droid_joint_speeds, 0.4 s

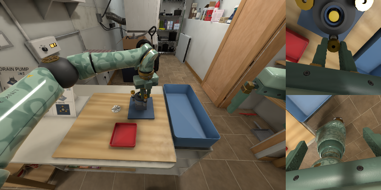R joints 138 62 -100 122 -106 124 -143, 382 -267 285, 0 0 -100, -32 -95 0, 110. L joints 106 16 -92 76 -121 111 52, 560 64 156, 0 1 -100, 46 -89 -1, 22. Torso joints 271. Camera 177 13 494, 75 12 -65, 16 -99 0

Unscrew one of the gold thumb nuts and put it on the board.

[0.00, 0.00, 0.00, 0.00, 0.00, 0.00, 0.00, 0.00, -0.14, -0.03, 0.23, -0.03, -0.32, 0.25, 2.11, 0.84, 0.000]
